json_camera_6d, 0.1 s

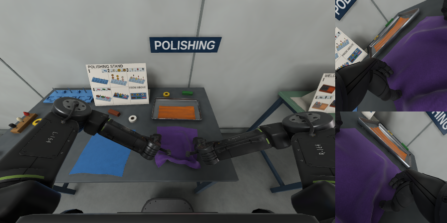R 159 208 642, 0 65 76, 8 -76 65, 44, tips 17 11 104, 18 67 105, 3 68 106, -10 68 102, -23 69 92. L -52 194 655, 0 65 76, -8 76 -65, 44, tips 14 -11 104, 18 -67 105, 3 -67 105, -10 -68 102, -23 -70 92. Base. Head 0 48. Camera 630, 0 -67 -74
{"right": {"position": [0.159, 0.208, 0.642], "rotation": [-0.997, -0.061, 0.049, 0.078, -0.756, 0.650], "gripper": 0.044, "thumb": [0.017, 0.011, 0.104], "index": [0.018, 0.067, 0.105], "middle": [0.003, 0.068, 0.106], "ring": [-0.010, 0.068, 0.102], "little": [-0.023, 0.069, 0.092]}, "left": {"position": [-0.052, 0.194, 0.655], "rotation": [0.997, 0.064, -0.049, -0.080, 0.757, -0.648], "gripper": 0.044, "thumb": [0.014, -0.011, 0.104], "index": [0.018, -0.067, 0.105], "middle": [0.003, -0.067, 0.105], "ring": [-0.010, -0.068, 0.102], "little": [-0.023, -0.070, 0.092]}, "base": [0.000, 0.000, 0.000], "head": [-0.001, 0.838]}

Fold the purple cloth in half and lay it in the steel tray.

{"right": {"position": [0.166, 0.209, 0.644], "rotation": [-0.997, -0.059, 0.050, 0.077, -0.759, 0.647], "gripper": 0.045, "thumb": [0.013, 0.011, 0.105], "index": [0.018, 0.068, 0.105], "middle": [0.003, 0.068, 0.106], "ring": [-0.010, 0.068, 0.102], "little": [-0.023, 0.069, 0.092]}, "left": {"position": [-0.054, 0.195, 0.657], "rotation": [0.997, 0.063, -0.045, -0.077, 0.759, -0.646], "gripper": 0.044, "thumb": [0.013, -0.011, 0.105], "index": [0.018, -0.067, 0.105], "middle": [0.003, -0.067, 0.105], "ring": [-0.010, -0.068, 0.102], "little": [-0.023, -0.070, 0.092]}, "base": [0.000, 0.000, 0.000], "head": [-0.002, 0.837]}
